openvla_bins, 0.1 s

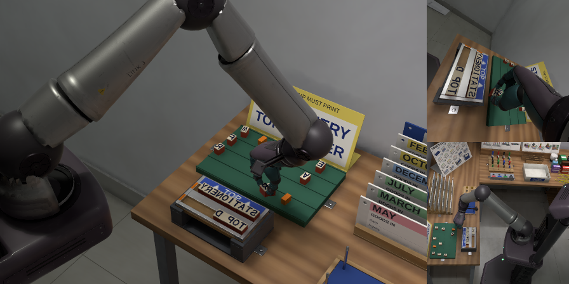R 111 93 1371, 3 74 67, -56 -54 63, 8, tips 15 30 124, 17 62 125, 6 44 66, -10 41 58, -21 41 53. Base. Camera 1087, -3 -74 -67

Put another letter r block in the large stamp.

114 131 126 129 152 150 0 128 128 128 128 128 128 128 128 128 128 128 128 128 128 128 128 128 128
